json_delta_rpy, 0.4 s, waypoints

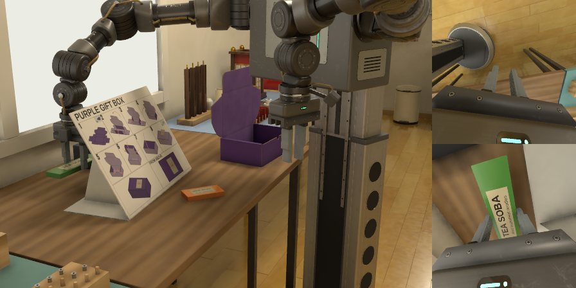R 562 -451 69, 0 0 -100, -42 91 0, 52. L 366 215 211, 0 0 -100, 100 -1 0, 25. Base. Camera 1185 949 546, -61 -74 -27, -77 64 0

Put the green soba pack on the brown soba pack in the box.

{"right": {"position": {"x": 25.6, "y": 36.4, "z": 156.2}, "rotation": {"roll": 0.1, "pitch": 0.2, "yaw": 0.1}, "grip": 0.42}, "left": {"position": {"x": -0.3, "y": 0.4, "z": 0.2}}, "base": {"forward": -0.1, "left": 0.0, "turn_left": 0.0}}
